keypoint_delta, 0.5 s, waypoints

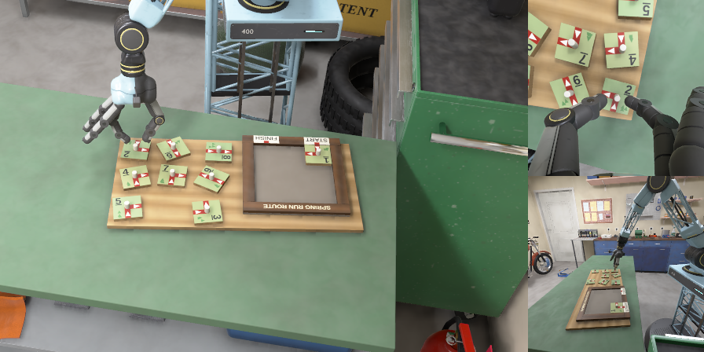R -245 1247 1290, 2 96 -27, -99 -3 -16, 29, tips 0 -27 176, 30 123 159, 0 25 178, -30 125 157. Base. Camera 1320, 5 73 68, 100 -7 0

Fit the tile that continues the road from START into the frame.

R497525500485500497516501502t500507500i500502498m500491500r500500500 B500500500
